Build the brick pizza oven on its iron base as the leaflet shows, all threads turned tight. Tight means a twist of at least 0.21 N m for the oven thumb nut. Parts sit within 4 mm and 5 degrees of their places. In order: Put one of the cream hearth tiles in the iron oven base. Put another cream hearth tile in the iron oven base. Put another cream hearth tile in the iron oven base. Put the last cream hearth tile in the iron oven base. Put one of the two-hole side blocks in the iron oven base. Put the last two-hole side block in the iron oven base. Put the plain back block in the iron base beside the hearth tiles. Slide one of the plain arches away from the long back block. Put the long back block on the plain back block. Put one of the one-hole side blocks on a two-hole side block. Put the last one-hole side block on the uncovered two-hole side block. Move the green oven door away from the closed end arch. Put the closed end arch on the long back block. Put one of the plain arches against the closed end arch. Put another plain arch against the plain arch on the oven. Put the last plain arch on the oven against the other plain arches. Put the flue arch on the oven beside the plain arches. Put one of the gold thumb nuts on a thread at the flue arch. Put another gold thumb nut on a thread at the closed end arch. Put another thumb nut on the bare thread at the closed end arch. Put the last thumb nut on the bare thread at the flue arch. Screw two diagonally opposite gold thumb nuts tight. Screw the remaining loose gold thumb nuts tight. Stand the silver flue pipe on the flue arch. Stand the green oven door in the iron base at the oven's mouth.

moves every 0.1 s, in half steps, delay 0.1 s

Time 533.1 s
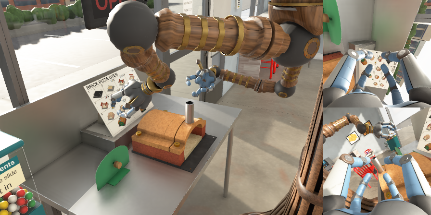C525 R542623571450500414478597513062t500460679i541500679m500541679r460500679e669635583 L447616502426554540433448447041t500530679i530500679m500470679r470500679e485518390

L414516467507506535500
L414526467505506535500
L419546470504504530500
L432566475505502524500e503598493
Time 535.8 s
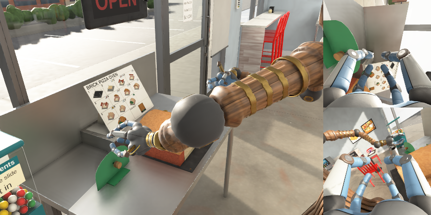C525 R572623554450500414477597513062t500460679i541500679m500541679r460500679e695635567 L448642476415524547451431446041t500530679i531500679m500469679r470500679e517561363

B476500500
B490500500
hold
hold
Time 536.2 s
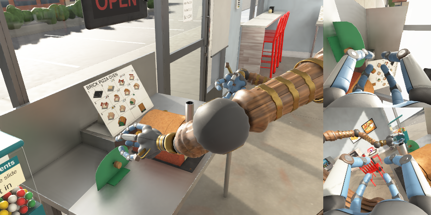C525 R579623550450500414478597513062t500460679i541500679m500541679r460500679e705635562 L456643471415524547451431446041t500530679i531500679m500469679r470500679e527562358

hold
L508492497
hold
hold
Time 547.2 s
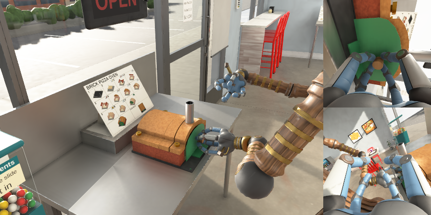C525 R579623550450500414478597513062t500460679i541500679m500541679r460500679e705635562 L543678523415521549452429448027t500528678i520500678m500482678r475499679e565632396

Lt500502499i503500500m500497500r498500499
hold
hold
Li503500500m500498500r499500500
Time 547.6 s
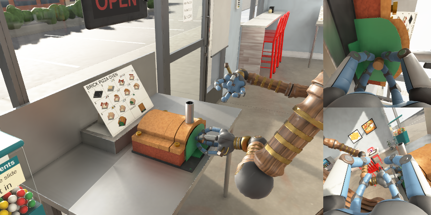C525 R578623550450500414478597513062t500460679i541500679m500541679r460500679e705635562 L543678523415521549452429448032t500531677i523500678m500479678r473499677e565632396

Lt500500501i506500501m500492501r498501501
Lt500499501m500492501r498501501
L501498498i504500501r498501501
L503498497t500499501
L516494489
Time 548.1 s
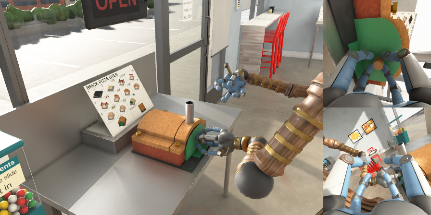C525 R578623550450500414478597513062t500460679i541500679m500541679r460500679e705635562 L543678523415521549452429448039t500530678i528500679m500472679r471500678e565632396

L530490480
L541486470
L544480462t500502500i503500500m500497500r497500500
L518462447t500508500i509500500m500492500r491500500
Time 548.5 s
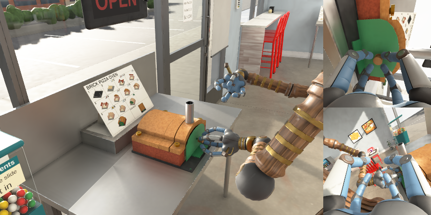C525 R578623550450500414478597513062t500460679i541500679m500541679r460500679e705635562 L549676519416521550452429448039t500529679i529500679m500471679r471500678e565632394

L485442433t500513500i514500500m500486500r486500500
L465434429t500517500i517500500m500483500r483500501e456454435
L458434430t500517500i518500500m500482500r482500501
L457434434t500517500i518500500m500482500r482500500
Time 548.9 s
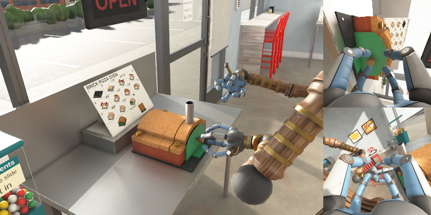C525 R578623550450499414478597513062t500460679i541500679m500541679r460500679e705635562 L548666506416521550452429448065t500543679i542500679m500458679r458500679e558625383

L460436437
L467450449
L478464465
L488480482499498502500
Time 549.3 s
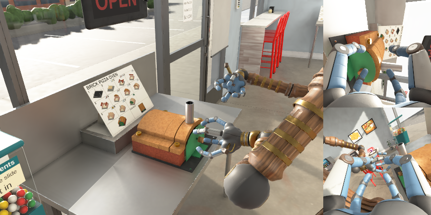C525 R578623550450500414478597513062t500460679i541500679m500541679r460500679e705635561 L540653493416521550452429449098t500559679i559500679m500441679r441500679e549613370

hold
hold
hold
hold
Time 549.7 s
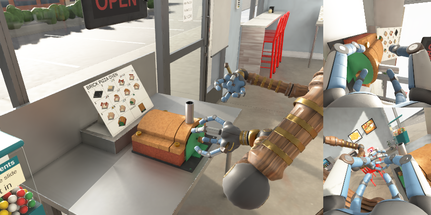C525 R578623550450500414478597513062t500460679i541500679m500541679r460500679e705635562 L538650491415521549452429449099t500560679i560500679m500441679r440500679e548611368

hold
hold
hold
hold
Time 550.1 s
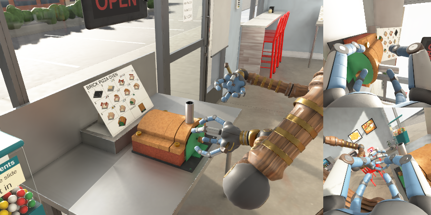C525 R578623550450500414478597513062t500460679i541500679m500541679r460500679e705635562 L538650491415521549453429448099t500560679i560500679m500441679r440500679e549611368

hold
hold
hold
hold
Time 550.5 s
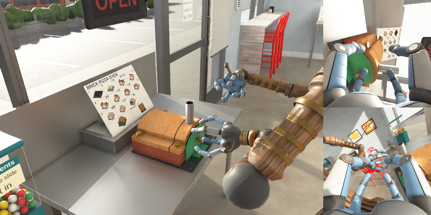C525 R578623550450500414478597513062t500460679i541500679m500541679r460500679e705635562 L538650491415521549453429448099t500560679i560500679m500441679r440500679e549611368

done
